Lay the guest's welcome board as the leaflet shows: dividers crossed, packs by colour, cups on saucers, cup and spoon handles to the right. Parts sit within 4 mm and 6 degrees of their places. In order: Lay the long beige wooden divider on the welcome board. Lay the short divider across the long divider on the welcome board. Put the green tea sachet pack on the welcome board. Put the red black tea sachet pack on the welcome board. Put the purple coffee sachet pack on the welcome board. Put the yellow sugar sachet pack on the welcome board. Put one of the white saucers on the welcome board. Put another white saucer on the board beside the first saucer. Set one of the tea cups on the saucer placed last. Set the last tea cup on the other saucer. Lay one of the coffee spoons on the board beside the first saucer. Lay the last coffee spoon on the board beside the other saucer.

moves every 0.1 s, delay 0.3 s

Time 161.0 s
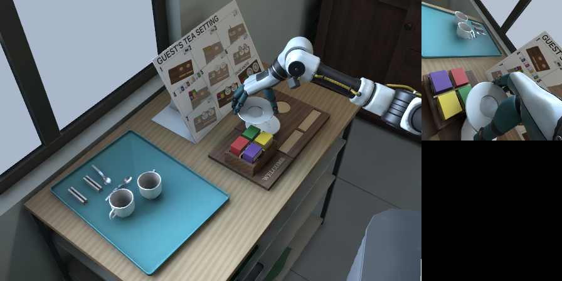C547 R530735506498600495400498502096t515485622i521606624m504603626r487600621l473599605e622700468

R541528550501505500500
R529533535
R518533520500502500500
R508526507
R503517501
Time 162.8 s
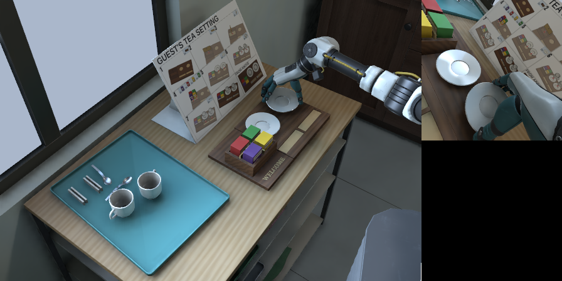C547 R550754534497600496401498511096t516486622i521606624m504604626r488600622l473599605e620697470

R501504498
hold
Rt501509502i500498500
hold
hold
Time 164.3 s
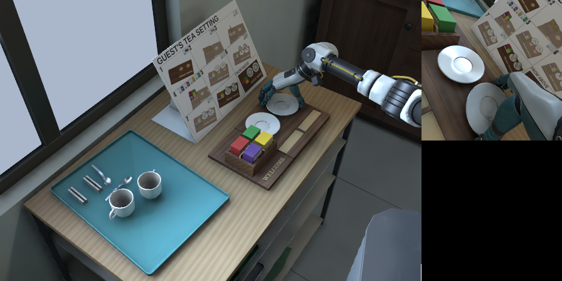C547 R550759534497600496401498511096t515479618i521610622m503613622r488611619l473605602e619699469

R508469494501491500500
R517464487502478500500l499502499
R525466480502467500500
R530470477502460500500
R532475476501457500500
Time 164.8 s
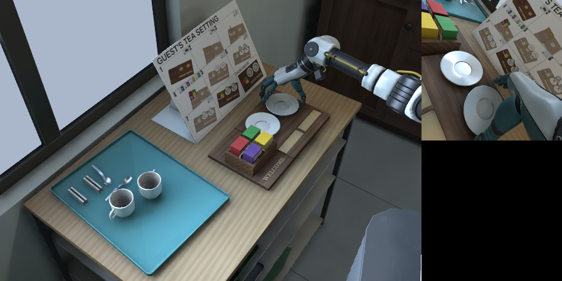C547 R552752533498600496400498504096t515481619i521611622m504613621r488613618l472609599e622696470

R532478475501456500500
R531480475501457500500
R530481476501459500500
R527488479500465499500
R520497484500474499500
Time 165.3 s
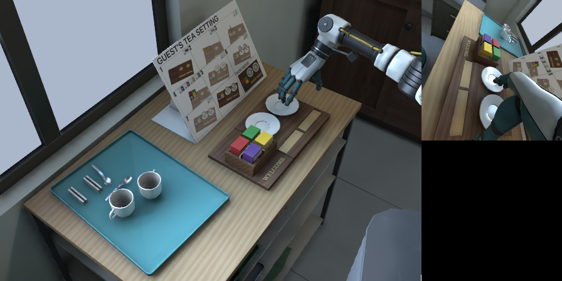C547 R566740524499600499419499442096t515481619i521611622m504613621r488613618l472610598e627686475

R512503490500484499500
hold
hold
R501498497500500500500
hold
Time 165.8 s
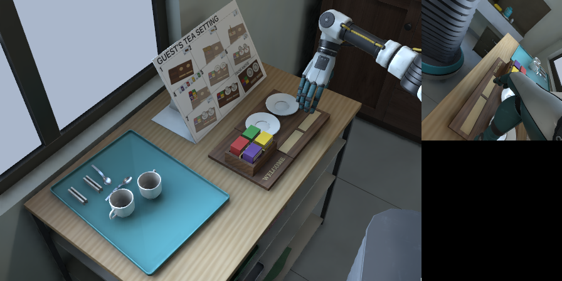C547 R575738517500600500453500412096t515481619i521611622m504613621r488613618l472610598e628684475

hold
B500500501
B502500509
B506501523
B510502539
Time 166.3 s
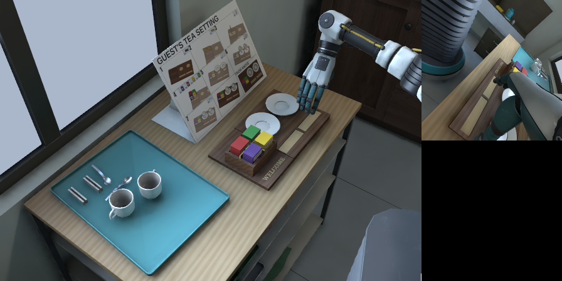C547 R575738517500600500453500412096t515481619i521611622m504613621r488613618l472610598e628684475

B513504553
B516504564
B518505571
B518505572
B517505569
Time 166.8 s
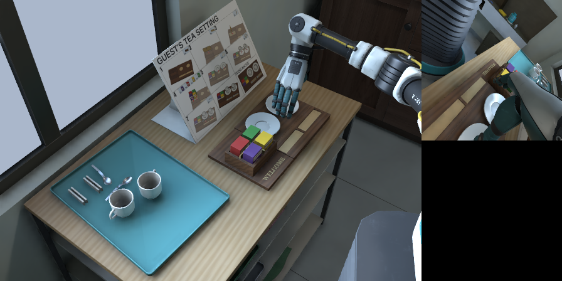C547 R551738511500600500465500407096t515481619i521611622m504613621r488613618l472610598e612684476

B515504562
B513503551
B509502537
B505501520
B502500511
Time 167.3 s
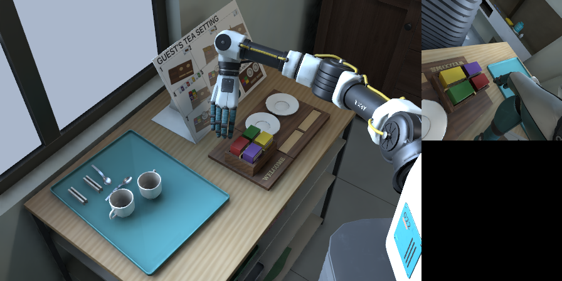C547 R501738489500600500490500401096t515481619i521611622m504613621r488613618l471610598e567684470

B504499516
B508498531
B512497547
B515497560
B518497568
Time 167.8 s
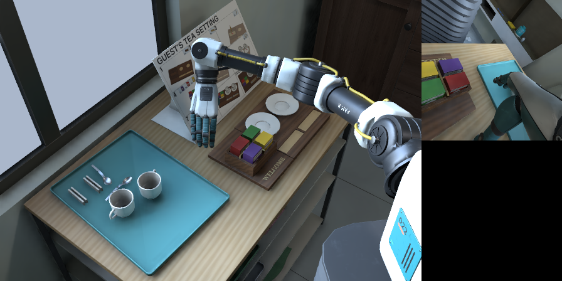C547 R492737483500600500496500400096t515481619i521611622m504613621r488613618l472610598e558683468

B518497572
B518497572
B516498566
B515498557
B511498545
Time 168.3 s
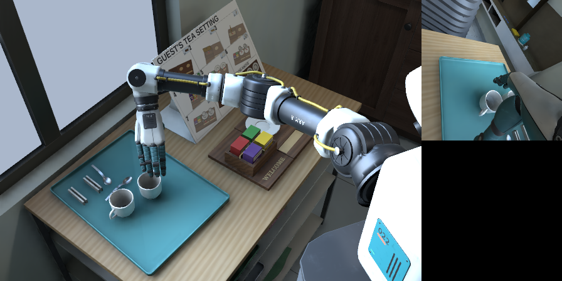C547 R451738451500600500522500402096t515481619i521611622m504613621r488613618l471610598e518684453

B507498530
hold
hold
hold
hold
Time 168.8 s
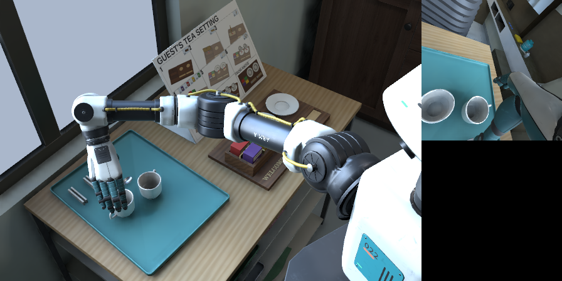C547 R433738429500600500535500406096t515481619i521612622m504613621r488613618l471610598e500684442

hold
hold
hold
hold
hold
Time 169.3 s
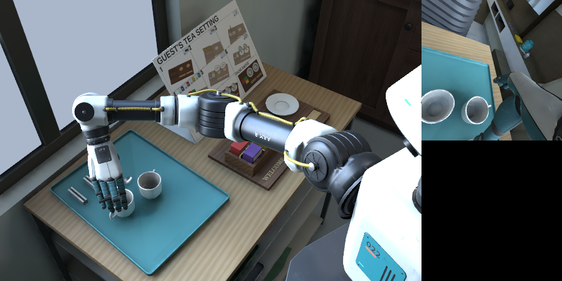C547 R433738429500600500535500406096t515481619i521612622m504613621r488613618l471610598e500684441

Rt500500501i501502499r500499500
Rt500502502i502498501m500498502r499478503l501492505
Rt501506503i503496502m501496503r500444490l503463509
Rt501506503i502496502m502494503r502432460l507434490
Ri501497501m502495502r503453450l507439460
Rt500502501r502482462l504466456
Rl502493472
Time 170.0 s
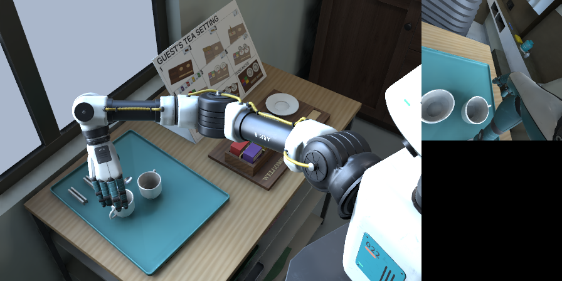C547 R433738429500600500535500406096t515485622i523608624m505609624r488558608l475573607e500684441

Rl500501490
Rr500500498l500500496
Rr500500498l500501497
R502502500t500510501i500491501m500490500r500500496
R503512502m500487500l500500499
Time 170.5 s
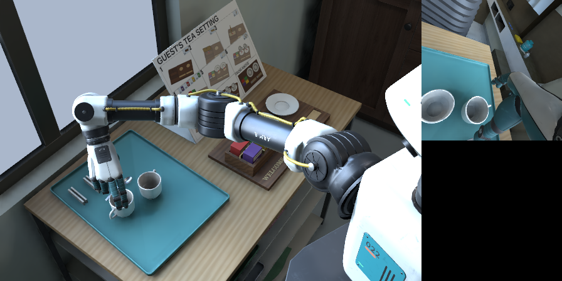C547 R433738429500600500535500406096t515488623i523606624m506606625r490540570l479539562e500684441

R503522503t500509501
R503531502t500506500i500495500
R502532500t500506501
R502527499t500503500
R502517499
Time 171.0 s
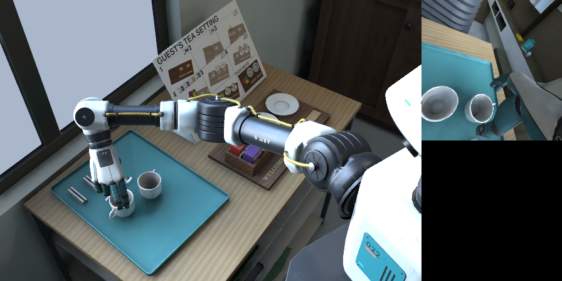C547 R434745431500600500535500406081t515498624i523596625m506594625r490540566l478539559e499688438

R503508499t500499500
hold
hold
hold
Rt500503500i501496500m500496500
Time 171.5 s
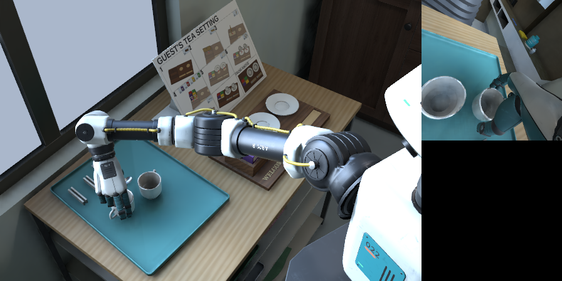C547 R434754431500600500535500406077t515501624i523593625m506593625r490540566l478539559e498693434

Rt500504500i501494500m500495500
Rt500504500m500495500
Rt500504500i500494500m500495500
Rt500504500i500494500m500495500
Rt500504500i500494500m500495500
Rt500504500i500495500m500495500
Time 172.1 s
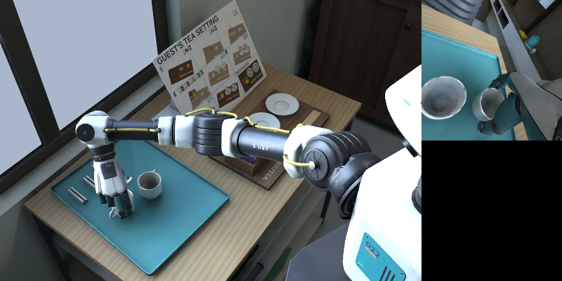C547 R434754431500600500535500406067t515505625i524587625m506588625r490540566l478539559e498693434

Rt500504500i500499500m500495500
Rt499500500m500500501
Rt500504500i499498500m500499500
Rt500509500i499495500m500497499r500500497l501500497
Rm500496499
R502497499i500495500m500495499r500500497
R502487499t500509500i500495500r500500497l501501497
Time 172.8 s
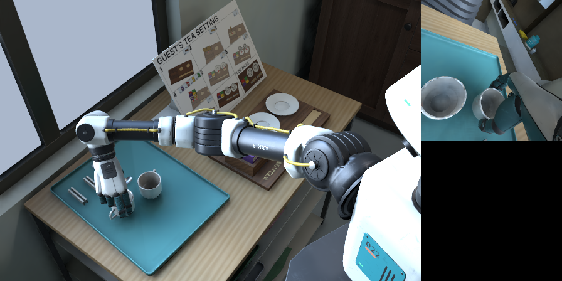C547 R434754431500600500535500406059t515508625i524582625m506583625r490540565l478539559e498693434

R502473499r500500497
R502460500
R503455500t501509499r500500497l500500498
R503457499
R502462499
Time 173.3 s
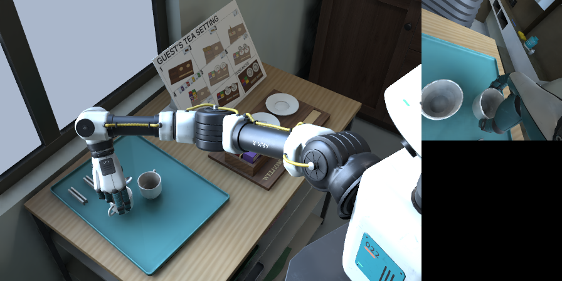C547 R433749431500600500535500406058t515509625i524581626m506582625r490540561l479540555e498691436

R502475499r500501498l500501498
hold
hold
R502498499r500501499l500501499
hold
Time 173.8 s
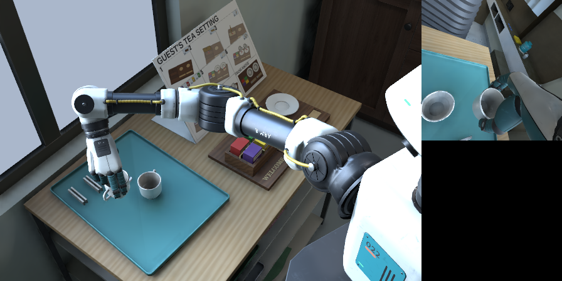C547 R434733431500600500535500406058t515509624i524581626m506582625r490540558l479540552e500681443

B500500498
Rr499502499 B500501489
B500503476
B500504461
B500505448
B500506437
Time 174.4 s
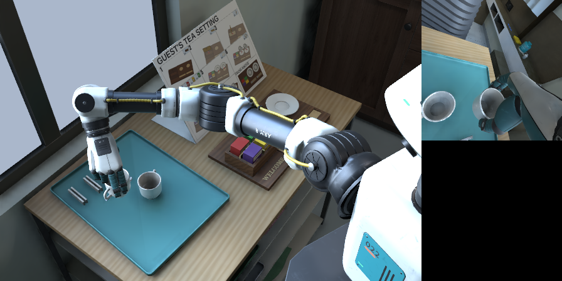C547 R434733432500600500534500406058t515509624i524581626m506582625r490541556l478542551e501680444

B501507430
B501507425
B501507423
B500507426
B500507430
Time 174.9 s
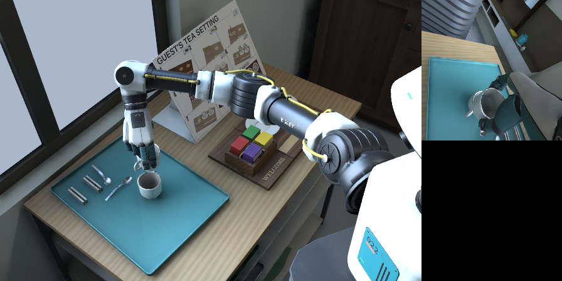C547 R458733460500600500513500401058t515509624i524581626m506582625r490543556l478542551e529680458

B500506439
B500505450
B500504463
B500502477
B500501489
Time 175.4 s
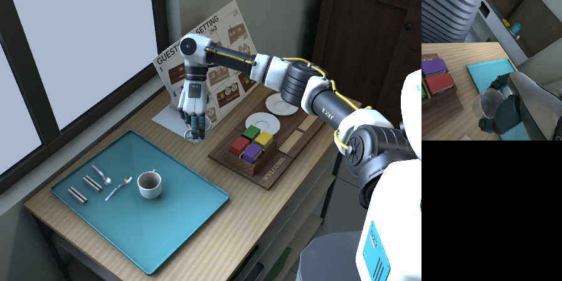C547 R491733484500600500488500401058t515509624i524581626m506582625r490543556l478542551e557680464

B500501489
B499502478
B498503463
B498504450
B497505439
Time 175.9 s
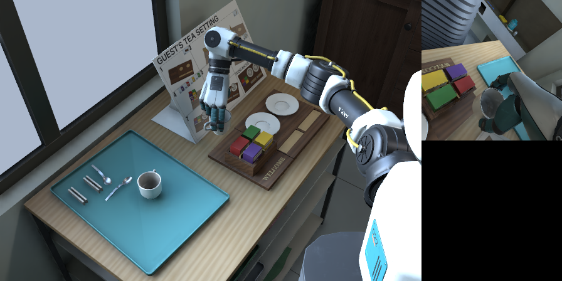C547 R502733490500600500480500402058t515509624i524581626m506582625r490543556l478542551e566680465

B497506431
B497507426
B497507423
B496506425
B497506429
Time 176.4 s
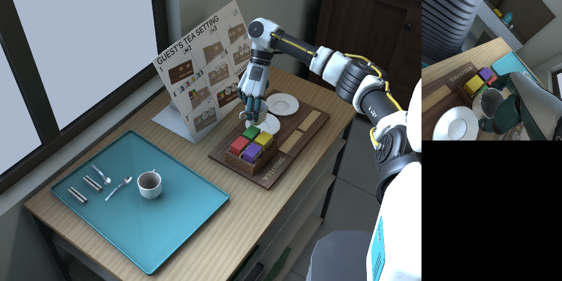C547 R536733501500600500461500408058t515509624i524581626m506582625r490543556l478542551e596680463

B497505437
B498504448
B498503461
B499502475
R500498498 B499501488
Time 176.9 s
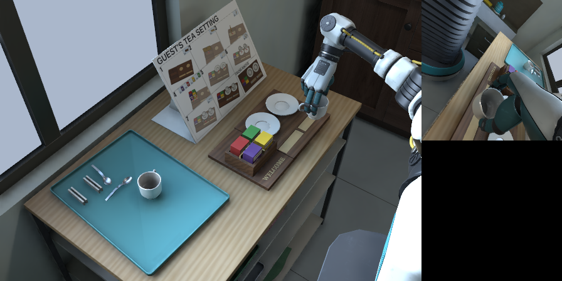C547 R576733505500600500440500420058t515509624i524581626m506582625r490543556l478542551e622680456

hold
hold
hold
R499492510500510500500 B500500500
R497488523500522500500
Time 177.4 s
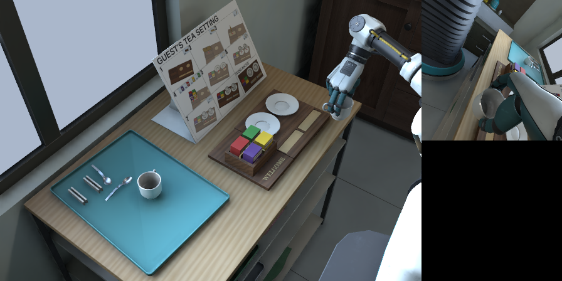C547 R590733505500600500434500425058t515509624i524581626m506582625r490543556l478542551e632680452

R493492536500535500500
R489500541500542500500
R485505542501547500500
R481506539501548500500
R477506533501548499500
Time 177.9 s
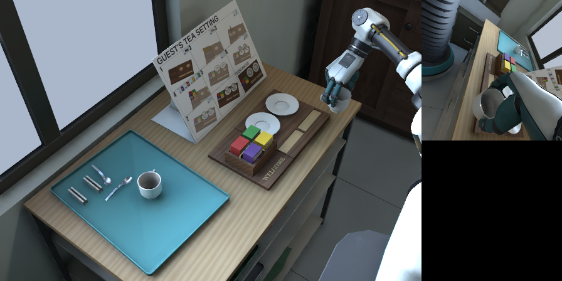C547 R588731515500600499414500449058t515509624i524581626m506582625r490543556l478542551e625682453

R473506527501548500500
R469505522502548500500
R467505517502546500500
R463505511502544500500t502509500
R461506507501543500500
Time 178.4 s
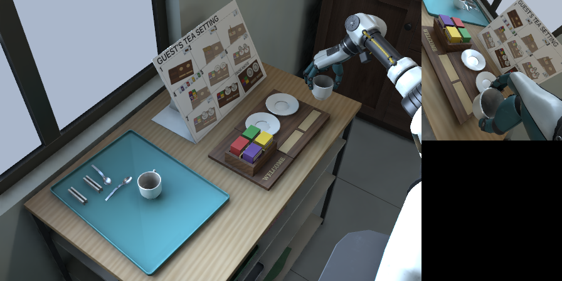C547 R577735531501600499403501525058t515509624i524581626m506582625r490543556l478542551e625687452

R457506503501543500500
R454506499501543500500
R458508496502538500500
R468512494502528500500
R481512495501517500500t499509500
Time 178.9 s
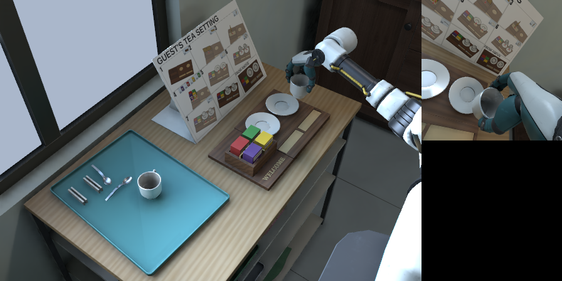C547 R561738536501600498438502578058t516509624i524582626m506582625r490543556l478542551e615699448

R492506496
R498500498
R500498498501500499500
hold
hold
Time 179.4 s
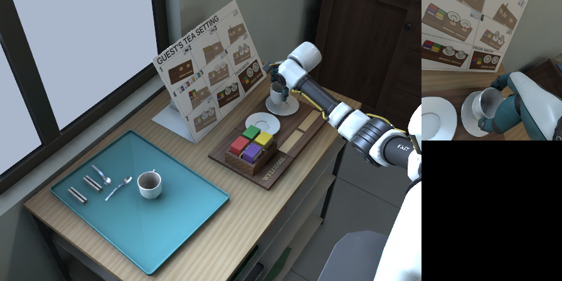C547 R548743534500600499474501597058t516509625i524582626m506582625r490543556l478542551e596708442

R507503501500500501500
R512510502500500502500
R512516502
R505515500
R501509499500500501500
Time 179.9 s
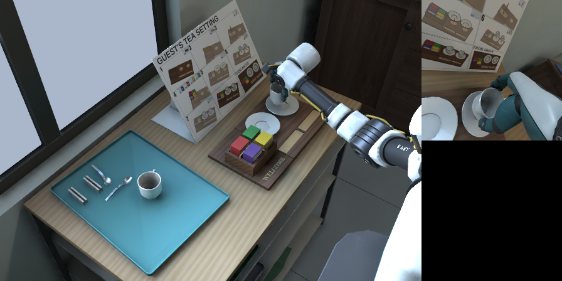C547 R548744534500600500474500597058t515509625i524581626m506582625r490543556l478542551e596709442

R500503498
hold
hold
Rt501507500i499496500m500497500
Rt500502500i500499500m500499500
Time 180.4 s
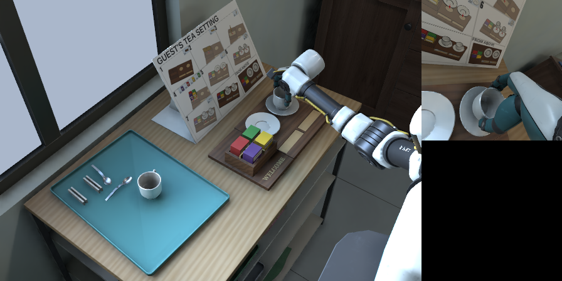C547 R551750535498600500475500597058t515509625i524581626m506582625r490543556l478542551e598709442

Rt500499500i500501500m500501500
Rt500497500i500503500m500503500
Rt500495500i500505500m500505500
Rt500491500i500511500m500510500r500500503l500499504
Rt500494500i500509500m500508500r500499504l500499503
Rt500497500i500505500m500505500r500498507l501498506
R501496498r500499504l500499503
R501486498r500501503l500500503
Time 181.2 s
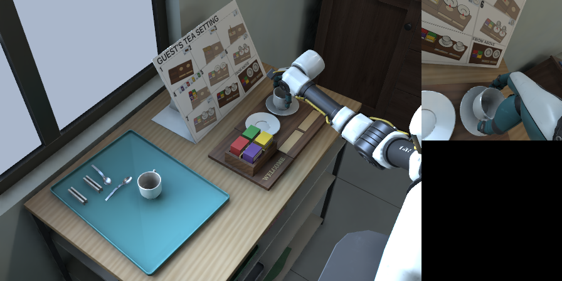C547 R551750535498600499475500597076t515500625i524592626m506592625r490542558l478541553e598710441

R498475497r500500502l500500502
R487469489500497500500r500500502
R474473477500493500500
R460482465500489499500r500500501l501500501
R451490458500486499500r500499501
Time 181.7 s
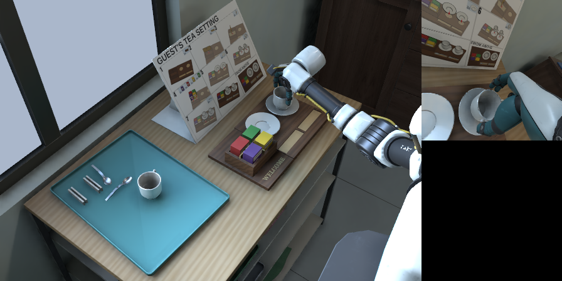C547 R549744534498600500474500596077t515500625i524593626m506593625r490541564l478540558e599709442

R446494455500485500500
R445495454500485500500r500499501l500499501
R445495454500485500500
R445495454500485500500
R445495454500485500500
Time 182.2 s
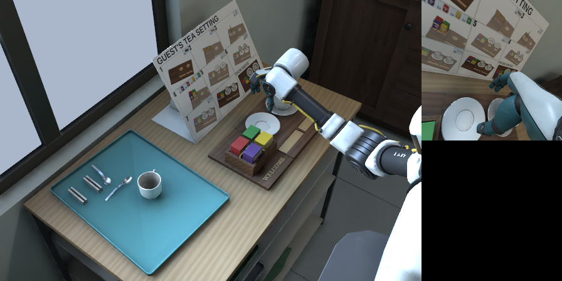C547 R527739514499600500454500589077t515500625i524593626m506593625r490540565l479539559e590715435

R445495453500485500500
R446495454500486500500
R445495454500485500500
R446495454500485500500
R446495454500485500500
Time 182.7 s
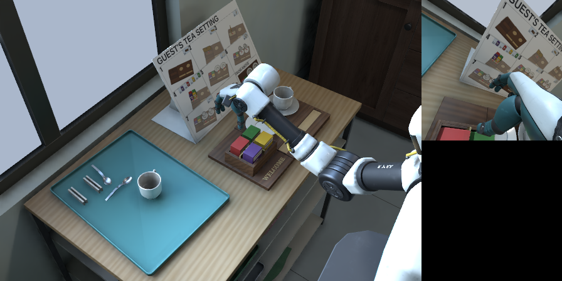C547 R502737492499600500433500575077t515500625i524593626m506593625r490540566l478539560e571719422

R446495454500486500500
R446495454500486500500
R445495453500485500500
R446495454500485500500
R447497455500485500500
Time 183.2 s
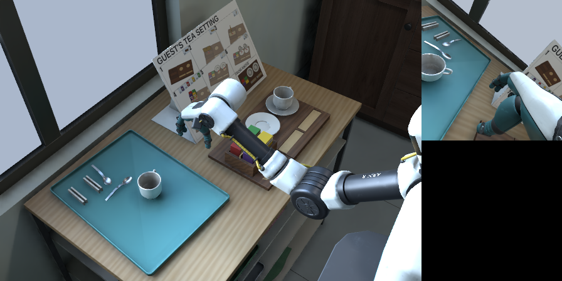C547 R479736471500600500419500558077t515500625i524593626m506593625r490540566l478539560e556717410

R450499458500487501500
R462504467501490501500
R476508478501493501500
R490507489
R497502496
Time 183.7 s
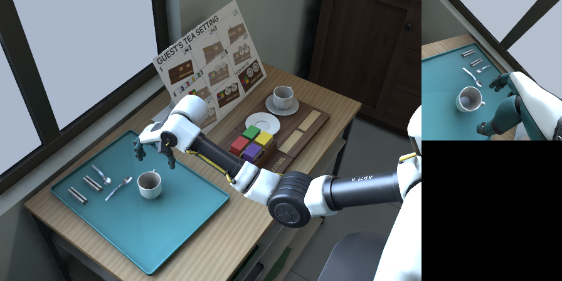C547 R455736450500600500407500538077t515500625i524593626m506593625r490540566l478539560e541708399

R500499499500500500500
hold
hold
hold
hold
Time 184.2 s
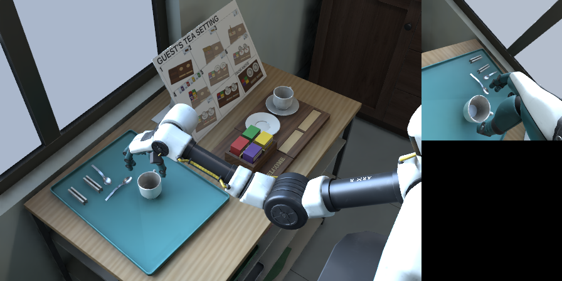C547 R450738446500600500406500533077t515500625i524593626m506593625r490540566l478539560e538705396

hold
R501499500
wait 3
R500508499
R500519499500501500500
R501531499
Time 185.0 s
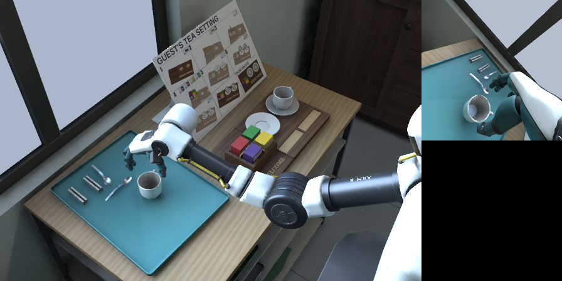C547 R450739446500600500406500533077t515500625i524593626m506593625r490540566l478539560e538705396

R501532499
R501528499
R500520498
R500510498
hold
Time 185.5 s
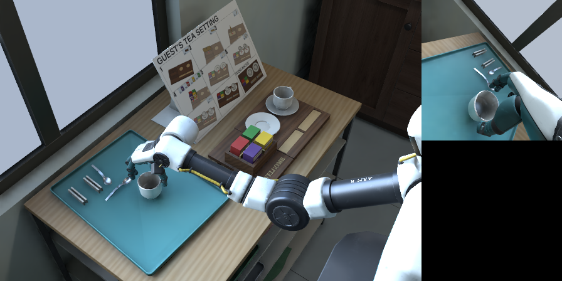C547 R450750446501600500406501534077t515500625i524593626m506593625r490540566l478539560e540707396

hold
R500498499
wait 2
Rt500504500i500497500m500495500
hold
Ri500497500m500495500
Rt500504500i500496500m500495500
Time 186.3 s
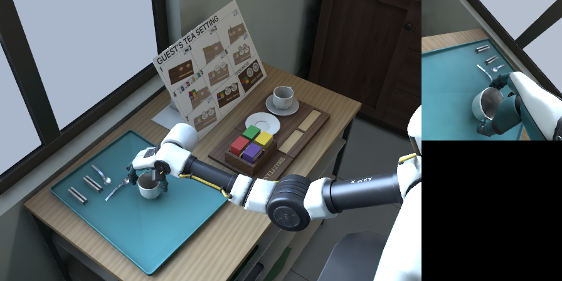C547 R450755446500600500406500534077t515500625i524593626m506593625r490540566l478539560e540707396

Rm500495500
Rt500504500i500497500m500495500
Rt500504500i500496500m500495500
Rm500495500
Rt500499500i500496500m500499500
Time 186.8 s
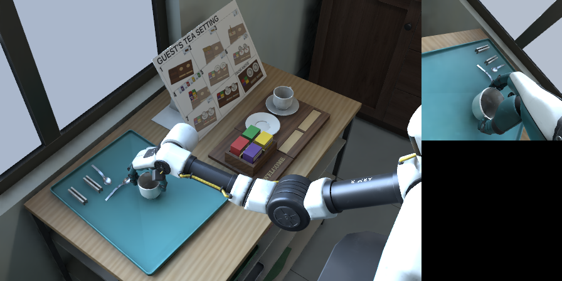C547 R450755446500600500406500534064t515506625i524587626m506584625r490540566l478539560e540707396

Ri500496500
Ri500495500
hold
Rt500504500i499499500m500498500
Rt500509500i499498499m500496499r500500497l501501498
Rt500510500m500496499
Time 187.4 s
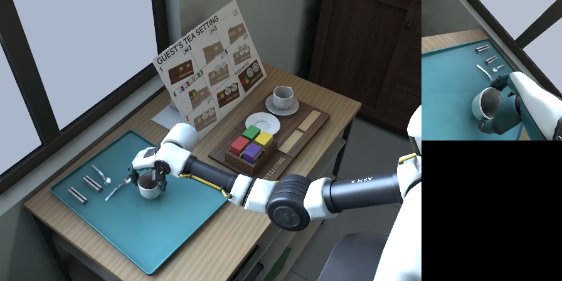C547 R450755446500600500406500534061t515506625i524582626m506582626r490540566l478539560e540707396

Ri500495500m500495499r500500497l501501497
R503492501i500495500r500500497l501500497
R508482505500501500500
R521475514500503500500r500500497l500500498
R538475526500506500500r500500497l500500498
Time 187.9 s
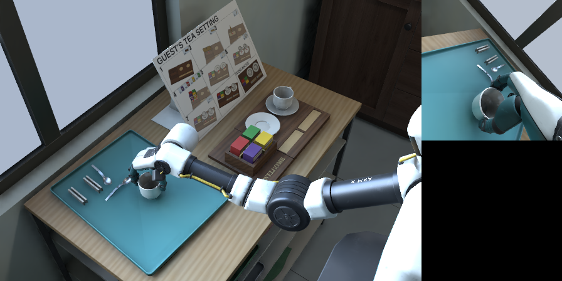C547 R450755446500600500406500534058t515508625i524581625m506581625r490540563l479540557e540708396

R551479535500508500500
R557481540500509500500r500501497l500501498
R558482540500509500500
R558483541500509500500
R558482541500509500500r500501499l500501498
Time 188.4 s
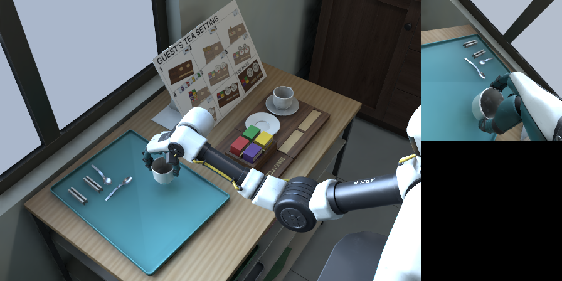C547 R465745458500600500409500542058t515508625i524581625m506581625r490540559l479540554e550716402

R558482541500509499500
R558482540500509499500
R558483540500509499500t501509500r499501499
R558485540500509500500
R559488541500509500500
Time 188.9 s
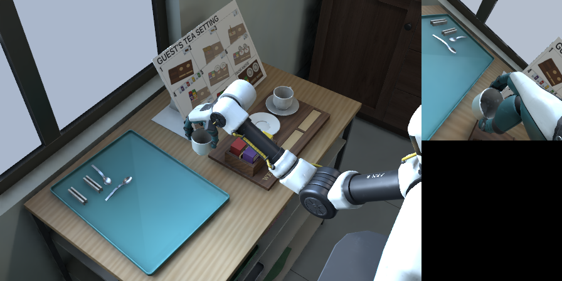C547 R489738477500600500416500554058t515508625i524581625m506581625r490541557l478541551e564720414

R558493541500509500500
R558500541500509500500
R552510536500508500500
R541521528500506500500
R526525517500504500500
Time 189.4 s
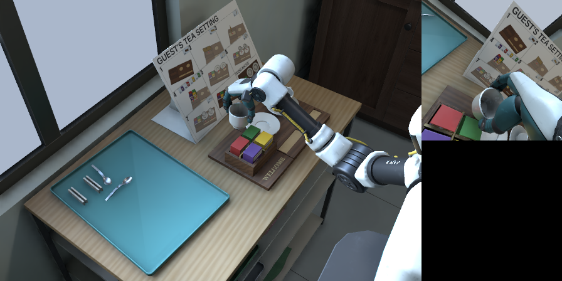C547 R519733500500600500426500567058t515508625i524581625m506581625r489542556l478541551e593716435

R512521507
R504511501
hold
R501499499
hold
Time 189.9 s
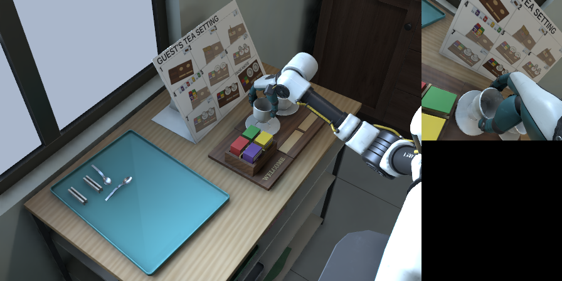C547 R533743511500600499431500572058t515508625i524581625m506581625r489542556l478541551e603715437

hold
R500505499500500499500
R500512499499500498500
R500516499
R500513499
R501507498
